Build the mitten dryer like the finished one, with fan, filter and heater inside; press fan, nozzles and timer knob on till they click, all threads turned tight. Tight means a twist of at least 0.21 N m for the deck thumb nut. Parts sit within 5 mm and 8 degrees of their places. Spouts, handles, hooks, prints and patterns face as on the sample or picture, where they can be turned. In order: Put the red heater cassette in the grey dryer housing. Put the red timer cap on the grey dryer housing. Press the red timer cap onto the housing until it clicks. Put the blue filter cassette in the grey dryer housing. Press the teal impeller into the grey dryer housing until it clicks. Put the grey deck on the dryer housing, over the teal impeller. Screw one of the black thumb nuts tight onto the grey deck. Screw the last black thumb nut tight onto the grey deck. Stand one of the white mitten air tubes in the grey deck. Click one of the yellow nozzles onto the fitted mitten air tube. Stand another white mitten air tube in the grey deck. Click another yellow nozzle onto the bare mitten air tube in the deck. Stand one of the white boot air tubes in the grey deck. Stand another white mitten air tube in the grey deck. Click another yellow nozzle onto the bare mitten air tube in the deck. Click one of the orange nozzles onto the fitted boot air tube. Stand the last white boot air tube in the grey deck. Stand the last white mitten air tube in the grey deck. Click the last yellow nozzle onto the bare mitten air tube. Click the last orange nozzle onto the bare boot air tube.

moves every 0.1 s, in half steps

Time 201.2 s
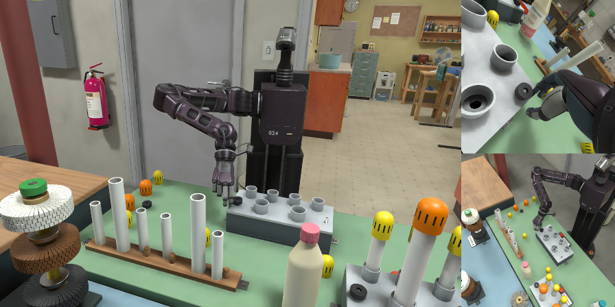C521 R503612454500600500498500400030t513518605i520560605m505560605r491534555l482533550e450548515

R560498477e538490447
R586500491m500501500e550488436
R584500508500502500500
R549500521t507508500
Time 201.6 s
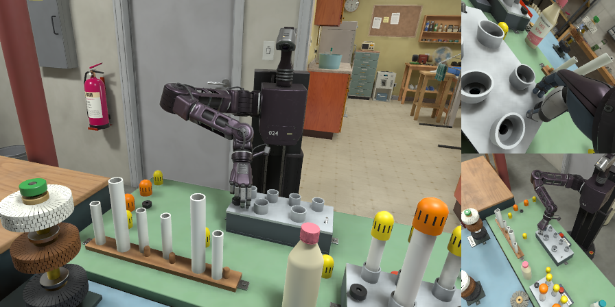C521 R518612453500600500497500400031t511517605i520560605m505560605r491534555l482533550e458546504

R499500529t503504499
R443498527t501501500
R415498513500502500500
R420500495m499496499
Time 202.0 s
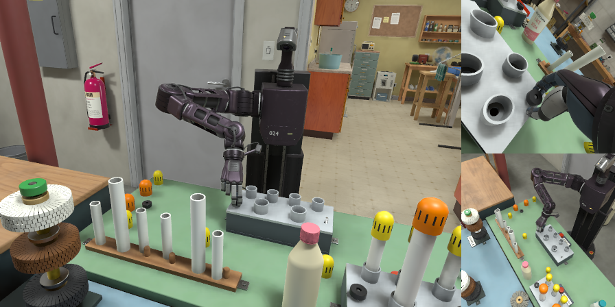C521 R507611456500600500496500400033t513518605i521565606m506563606r491534555l482533550e452548511

R450500484m499494499
R508498475m500498500e512492483
R560498475e544484444
R588500488500502500500m500501500
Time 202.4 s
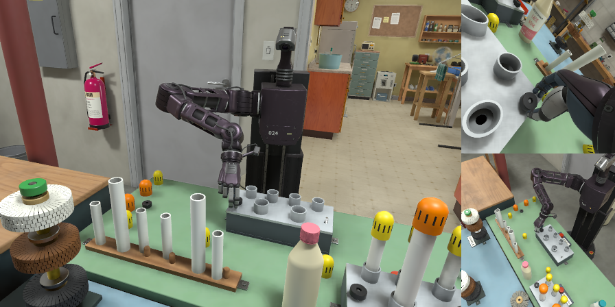C521 R510612453499600501496500400035t507513605i520560605m505560605r491534555l482533550e453547510

R584500506
R548500519t506508499
R499500529
R445500526500502500500t500501500
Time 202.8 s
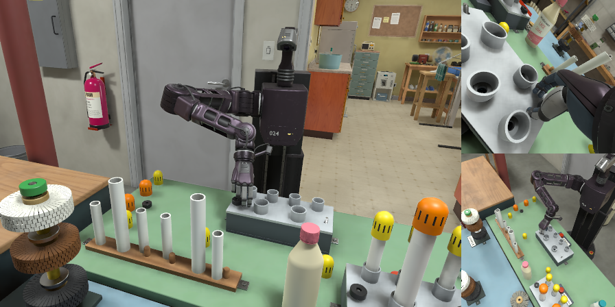C521 R516612456500600500495500400029t513519604i520560605m505561605r491534555l482533550e458547504

R416498517e442508572
R421500497e459504558
R447500485m499494499
R504500476500502500500m500498500
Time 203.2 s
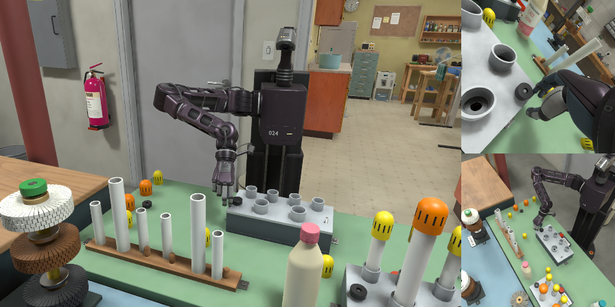C521 R503612455500600500494500400030t513518605i520560605m505560605r491534555l482533550e450548515

R557498473
R587498486499502502500
R585498503e549490442
R554498519t512507500e524490473
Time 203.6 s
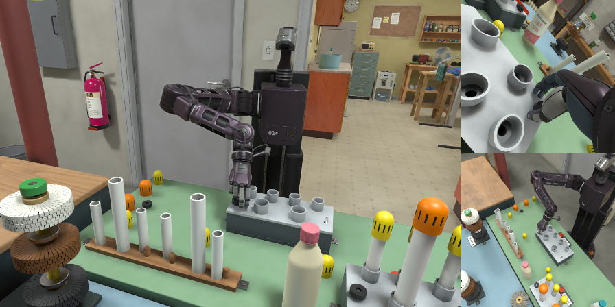C521 R517611453499600500493500400031t511516605i520560605m505560605r491534555l482533550e458547504

R503500528500502500500
R445500528t501501500
R416498517
R419500500502502500500t499499500m499497499
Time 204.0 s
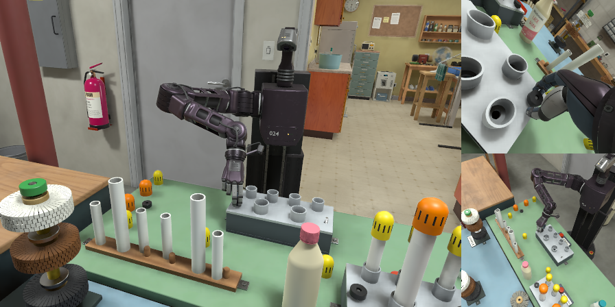C521 R508611456500600500493500400033t513518605i522565606m506563606r491534555l482533550e453547510

R445502487m499494499
R504498476500502500500m500499500
R559498473e542486444
R589500484500502502500e555482430
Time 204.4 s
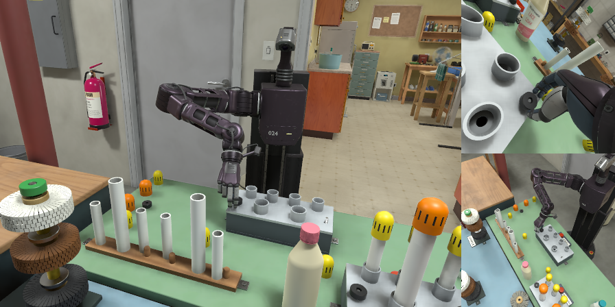C521 R509612453500600500491500400033t506514604i520560605m505560606r491534555l482533550e454547510

R586500499
R565498504t511507501
hold
Rt501501500
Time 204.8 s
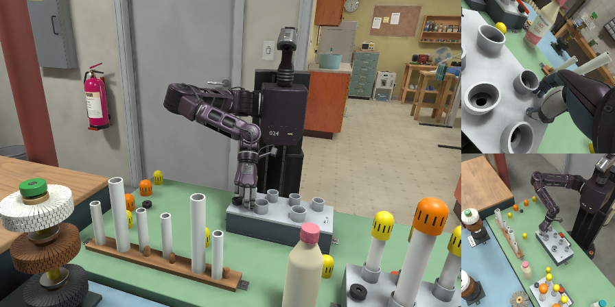C521 R519612453500600500491500400029t513519605i520560605m505560606r491534555l482533550e461546501

hold
hold
R487498505t499495500i500506500m500506500
R471496507
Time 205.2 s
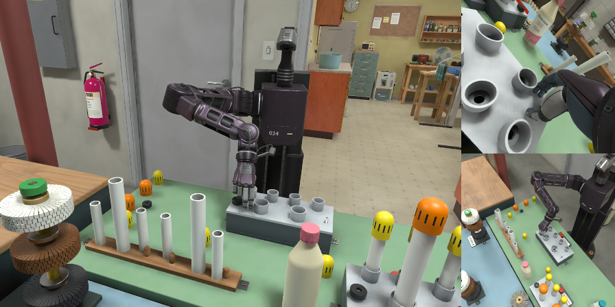C521 R517611453500600501491500400034t513516605i520563605m505563606r491534555l482533550e461546502

R459494510
R459494510498496500500t500498500i500501500
R475496506498472500500
R493498504500446500500e468496543
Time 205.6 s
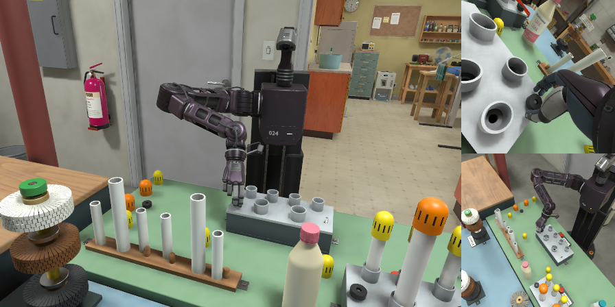C521 R511611455500600500502500400040t512514605i520565605m505566606r491534555l482533550e454547509

R500498502500430500500
R502498501500432500500
R502498500500454500500
R502498500
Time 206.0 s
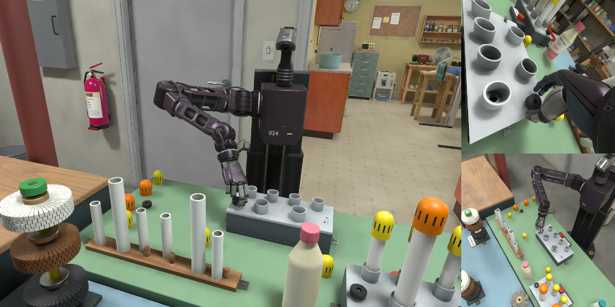C521 R511610455500600500540500408040t512513605i520565605m505566606r491534555l482533550e450546515

hold
hold
Rt500506500i500495500m500494500
R502498501
Ri500495500m500494500
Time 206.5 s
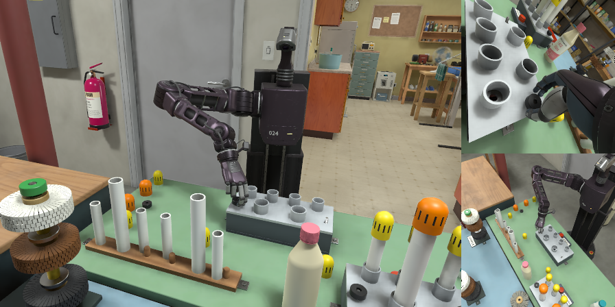C521 R511610455500600500540500408033t513517605i520562605m505562606r491534555l482533550e450546515

R502500501t500500499i500495500m500494500
R502500501t500499500i500495500m500494500
R502498501500502500500i500495500m500494500
R502500501500514500500t501507499i499496499m500496498
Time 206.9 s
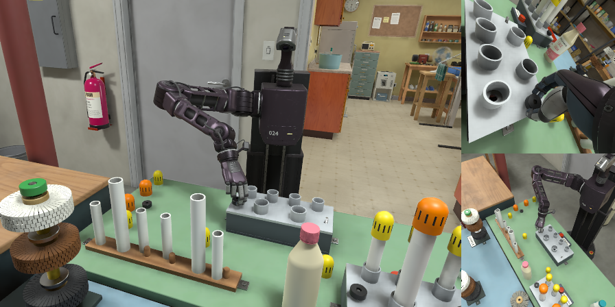C521 R511610454500600500539500408029t512516605i520557606m505557606r491534555l482533550e450546515

R503500503500530500500t502525493i498489496m499488494r500500498l500501499
R501500504500540500500t505539484i497482493m499481490l500500498
R502498501498542500500t506541480i497479492m499478489r500500498l501500498
R500498500499542502500t507541479i497478491m499477488r500500498l501500498
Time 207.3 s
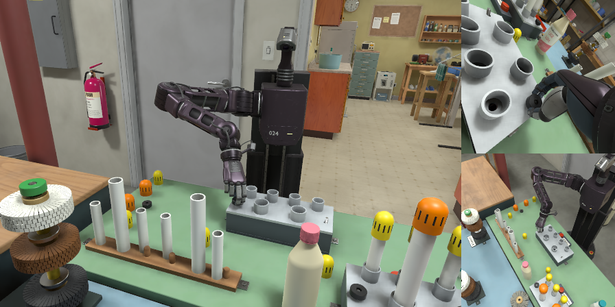C521 R511611455500600500518500402024t510520604i520555605m505557605r491534553l482533548e451547513

R500498500500540502500m499476488r500500498l501500498e517494477
R498498500500542500500r500500498l500500498
R498498500500540500500t511541479i497480492r500500498l500500498
R498500500500532500500
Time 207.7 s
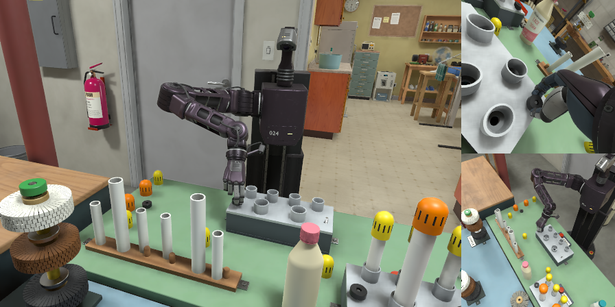C521 R511611454500600500491500400023t506520604i520554605m507557606r492534551l482533546e455547508

R497498503500522502500t515541479m497475487r500500498l500500498
R497498503500518502500
R497500503500516502500e512490489
R497500503500516500500t515541478r500501498l500501499
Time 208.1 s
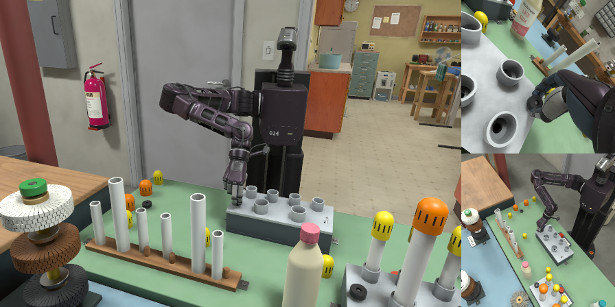C521 R511611454500600500478500402023t506520604i519554605m505557606r492534549l482533544e457546505

R497498503500516500500e512486491
R500498502500498500500e502502500
Rt516541478r500501499l500501499
hold
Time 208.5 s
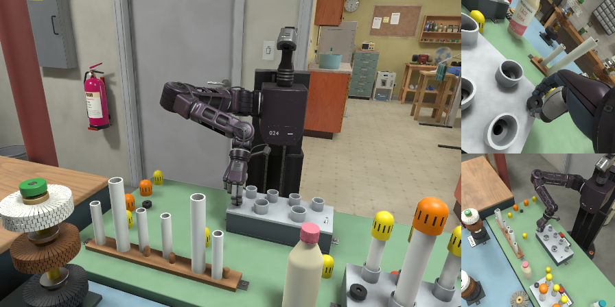C521 R511611454500600499477499403023t507520604i519554605m505557606r492535548l482534543e457546505

hold
hold
R500498502500490500500t514538483i499483493m499478490r500501500
R500498502500480500500t506517496i500493498m500490497
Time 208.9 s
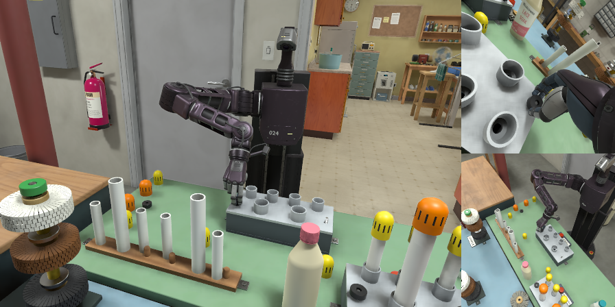C521 R511611454500600499482500402023t510520604i520554605m501557605r492536547l482535543e457546506

R499498502500476500500t499499500i500501500m501501500r500499500
R500496502500478500500t497497499i499503500m504504500r500499500
R499480504500486500500t497496499i499504500m502505500
R489462505500492500500t499487499i500514500m501514499r500500502l500499503
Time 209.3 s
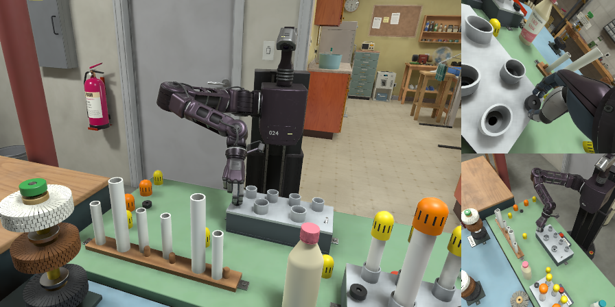C521 R511608455500600500494500400031t508516604i519558605m505561606r492535547l482535543e454546509

R468450512500492500500t502488500i499516500r500499503
R443450519500490500500t503492501i500510500m500508500l501499505e458488572
R416460527500486500500t503499501r500499505e445504601
R397476534500482500500m500499500l500500503e443524618
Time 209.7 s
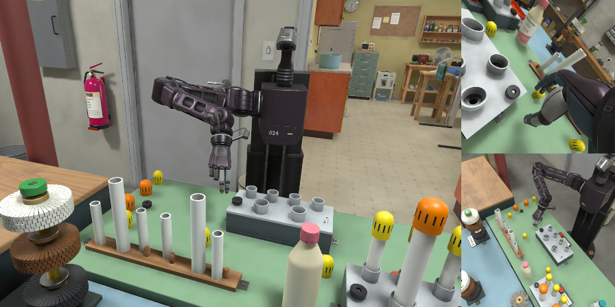C521 R498600458501600500502500400052t511507604i519571605m505571606r492534552l482533548e447544522

R388494537500480502500
R387508535500480502500t501501500r500500502l500500501
R389520534500480502500
R389530534500480502500r500500502l501499501
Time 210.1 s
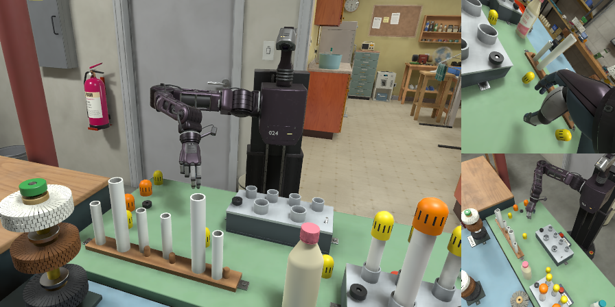C521 R475602465500600500515500401051t512508605i519571605m505571605r492534555l482533549e438554545

R391540534500480502500l500500501
R392546531500480502500l500500501
R396554530500480502500
R400560529500482502500
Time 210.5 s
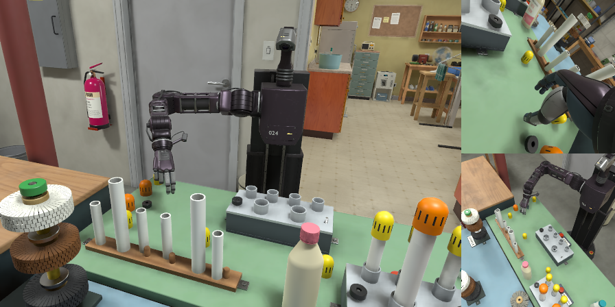C521 R454611472501600500528500404050t512508605i519571605m505571605r492534556l482533550e438563558

R404564528500482502500
R410562527500484502500
R431552522499486502500
R454542516499490502500
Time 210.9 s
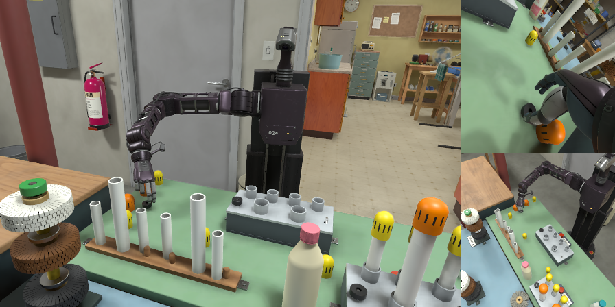C521 R438623476501600500538499407050t512508605i519571605m505571605r492534556l482533550e438564561

R477524508
R492510502
hold
hold
hold
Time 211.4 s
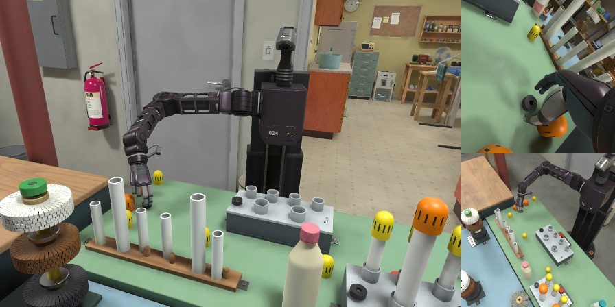C521 R435625477500600500539500408050t512508605i519571605m505571605r492534556l482533550e438564560

hold
R504498499
R506498499
hold
hold
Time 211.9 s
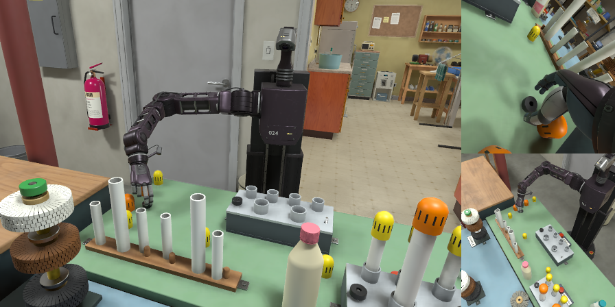C521 R436625477500600500539500408050t512508605i519571605m505571605r492534556l482533550e438564560

hold
R502510500t500505500i500495500m500495500
R501520498502498500500
R500524498i500495500m500495500
R502520500t500504500i500495500m500495500
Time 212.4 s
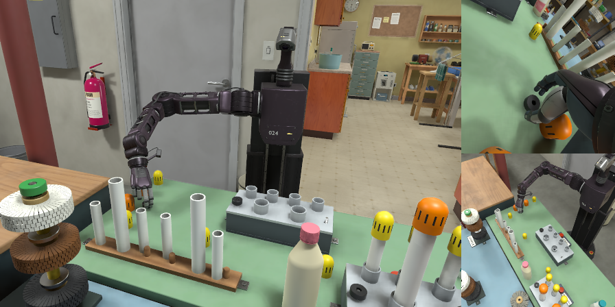C521 R436628477500600500540500408042t513512605i519566605m505566605r492534556l482533550e438564558

Rt500504500i500495500m500495500
Rt500504500i500495500m500495500
Rt500504500i500495500m500495500
R502500500t500504500i500495500m500495500
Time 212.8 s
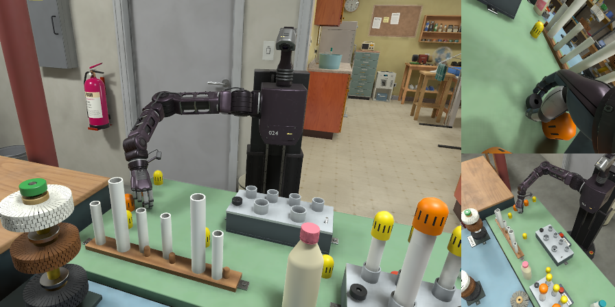C521 R436630477500600500540500408032t513516605i519560605m505560605r492534556l482533550e438563558

Rt500505500i500495500m500495500
R504496499t500500499i500495500m500499500
R512480497t500501500i500499500m500499500
R527462493t500507499i500498499m500497499r500500499
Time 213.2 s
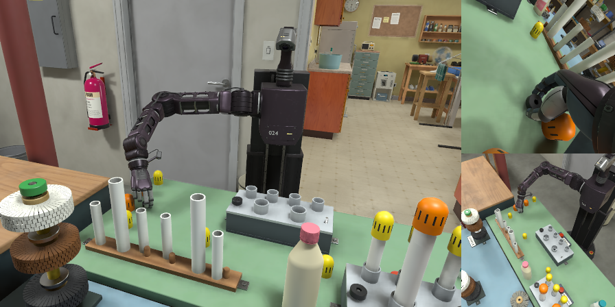C521 R436629476500600501540500408028t513516604i520556606m505558606r492534556l482533550e438563558

R556446484t501513498i500496499m500494498r500500497l500500498
R584438475t501514497l501500498
R601438468t501513497i499494499m500493498
R607444467t501513497i499493498m500493497r500500498l501500498
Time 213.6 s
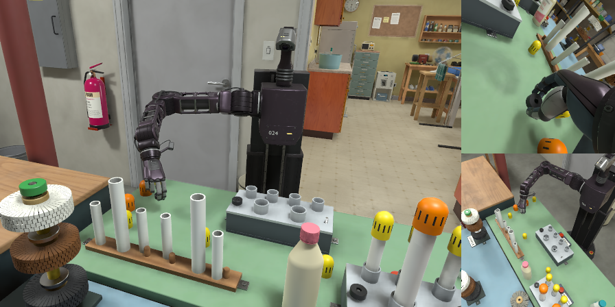C521 R450618472500600500540501408026t513519604i520557606m505558606r492534553l482533548e438562558

R611448466r500500498
R613450465r500500498l500500498
R611452466r500500498l500500498
R613454465
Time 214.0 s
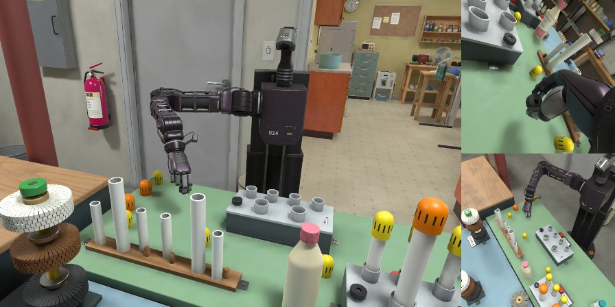C521 R471608465499600501540501408025t513519604i520556605m505557605r492533551l482533546e438558548

R615458465t501514497r500500498l500500498
R615464465
R617468464
R617474466r500501499l500501499
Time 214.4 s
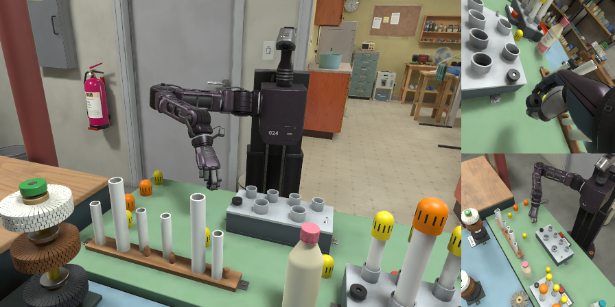C521 R494600458500600501540501408025t513519605i520556605m505557605r492533549l482533544e442551531

R619480466
R619484464
R619488464
R619492464m500494498r499501499l500501499
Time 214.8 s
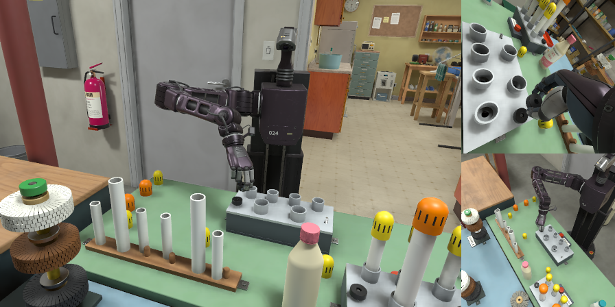C521 R517597451500600501540501408025t513519605i520556605m505557605r492534548l482534544e453546511

R621494463e583480411
R621498465e589482418
R621498465e596486424
R621500465e600494431
